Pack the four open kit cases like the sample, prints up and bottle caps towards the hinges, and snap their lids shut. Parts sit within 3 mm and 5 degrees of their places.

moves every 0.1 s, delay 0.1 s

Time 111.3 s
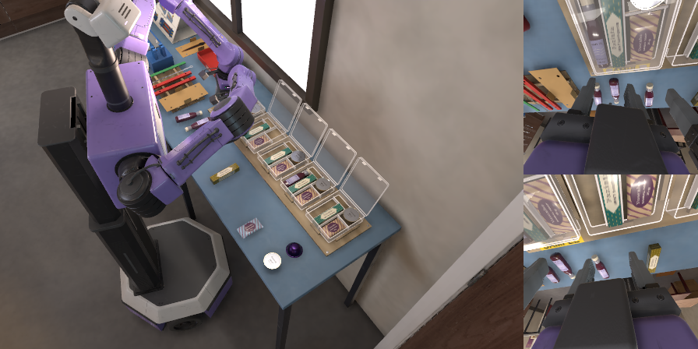C554 R475778502478597485555500416064e485690433 L462778537475597494523500403054e413678571

B488500518
L498499500 B478499534
B474499541
R494498500 B479499532
B490500515
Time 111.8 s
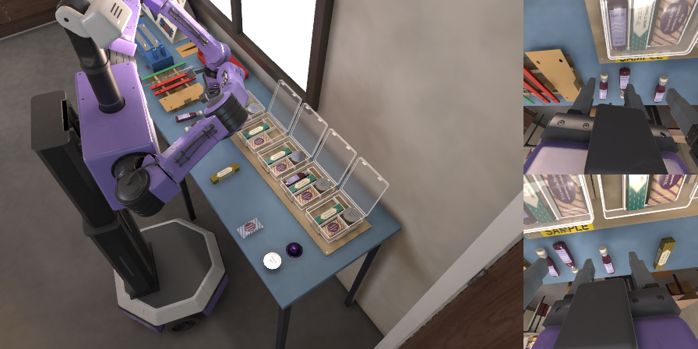C554 R463778506479596484561500421064e478690438 L447778539475597492531500405054e395678570

R506502499
hold
L503501500
hold
hold
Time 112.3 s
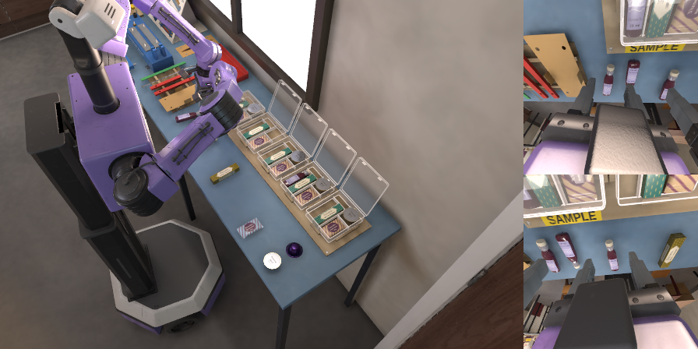C554 R460778507479596483563500423064e476690440 L443778540475596491534500406054e389678569

hold
hold
hold
hold
hold
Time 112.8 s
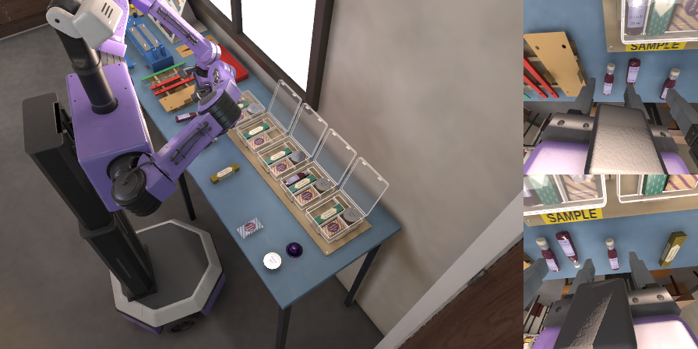C554 R459778507480596483563500423064e476690440 L442778540475597491534500406054e390678569

R499513499500500500470e505514500 L499514499500500500480
R500525499e506522501 L500526499
R500527499e504520501 L501527499
R500517500e501511501 L501516500
L499506500
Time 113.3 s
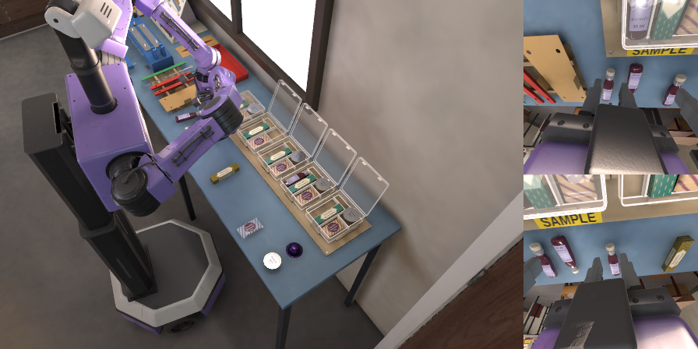C554 R458784506479596483563500423034e477696440 L442785539475596491534500406034e393681570

hold
L500500499
hold
hold
R501514500501500500500e504514499 L500514501501499500500
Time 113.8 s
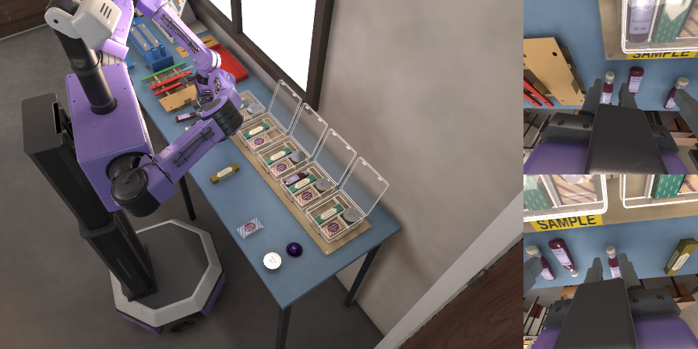C554 R458786506480596483563500423034e477697440 L442786539476597491534500406034e394682570

R501526500e504523500 L500526501501498499500
R502529500e502523501 L500528501
R502519500e500514502 L502519501
R501509500e500506500 L501509500
Re500502500
